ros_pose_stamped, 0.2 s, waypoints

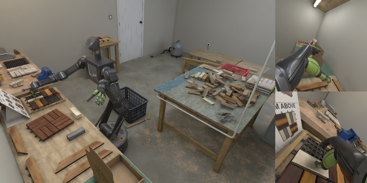R 589 -464 72, 1 -18 -98, 0 -98 18, 56, tips 15 11 124, 24 82 126, 6 82 125, -10 41 65, -22 39 59. L 392 501 413, 92 20 -35, 8 -94 -34, 96, tips 15 12 123, 21 -106 124, 4 -106 125, -13 -107 122, -28 -104 102. Base. Camera 846 1437 1126, -58 -61 -54, -73 68 1
right_pose: {position: {x: 0.5885, y: -0.4645, z: 0.0719}, orientation: {x: 0.996, y: -0.001, z: 0.005, w: 0.092}}
right_gripper: {position: 0.0557}
right_thumb: {thumb_x: 0.0149, thumb_y: 0.0114, thumb_z: 0.1242}
right_index: {index_x: 0.0237, index_y: 0.0819, index_z: 0.1255}
right_middle: {middle_x: 0.0064, middle_y: 0.0823, middle_z: 0.1254}
right_ring: {ring_x: -0.0098, ring_y: 0.0407, ring_z: 0.0655}
right_little: {little_x: -0.0216, little_y: 0.0393, little_z: 0.0595}
left_pose: {position: {x: 0.3917, y: 0.5007, z: 0.4133}, orientation: {x: -0.818, y: 0.064, z: -0.547, w: 0.167}}
left_gripper: {position: 0.0960}
left_thumb: {thumb_x: 0.0151, thumb_y: 0.0120, thumb_z: 0.1231}
left_index: {index_x: 0.0211, index_y: -0.1057, index_z: 0.1242}
left_middle: {middle_x: 0.0040, middle_y: -0.1063, middle_z: 0.1253}
left_ring: {ring_x: -0.0125, ring_y: -0.1069, ring_z: 0.1216}
left_little: {little_x: -0.0282, little_y: -0.1044, little_z: 0.1022}
base: {forward: 0.0000, left: 0.0000, turn_left: 0.000}

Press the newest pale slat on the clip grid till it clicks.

right_pose: {position: {x: 0.5885, y: -0.4635, z: 0.0719}, orientation: {x: 0.996, y: -0.001, z: 0.005, w: 0.092}}
right_gripper: {position: 0.0558}
right_thumb: {thumb_x: 0.0150, thumb_y: 0.0115, thumb_z: 0.1243}
right_index: {index_x: 0.0237, index_y: 0.0825, index_z: 0.1255}
right_middle: {middle_x: 0.0064, middle_y: 0.0829, middle_z: 0.1255}
right_ring: {ring_x: -0.0098, ring_y: 0.0407, ring_z: 0.0648}
left_pose: {position: {x: 0.3915, y: 0.5008, z: 0.4133}, orientation: {x: -0.818, y: 0.064, z: -0.547, w: 0.167}}
left_thumb: {thumb_x: 0.0150, thumb_y: 0.0119, thumb_z: 0.1231}
left_index: {index_x: 0.0211, index_y: -0.1056, index_z: 0.1242}
left_middle: {middle_x: 0.0040, middle_y: -0.1062, middle_z: 0.1253}
